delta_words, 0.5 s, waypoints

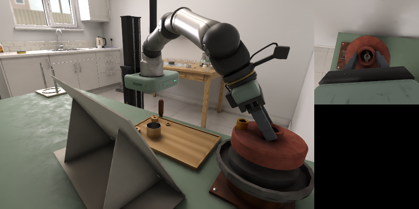R 254 195 355, 51 82 -25, -44 0 -90, 55. Base. Camera 374, 0 36 93, 100 0 0

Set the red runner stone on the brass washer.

R left 1 down 19 tipaway 0 close 10 B500500500
